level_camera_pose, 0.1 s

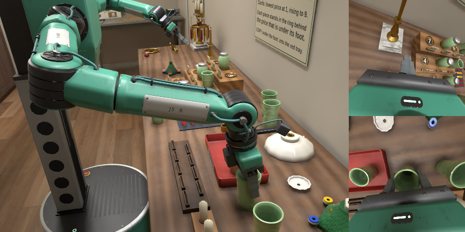R 152 483 560, 18 98 3, 13 1 -99, 57. L 37 369 1600, 69 70 -16, 5 -27 -96, 0. Base. Camera 1313, -3 46 89, 100 6 0
R538621390518598503513501401057 L509592650569570484505473404000 B500500500

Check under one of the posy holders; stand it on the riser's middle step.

R538617390518598503514500401046 L509592650569570484505473404001
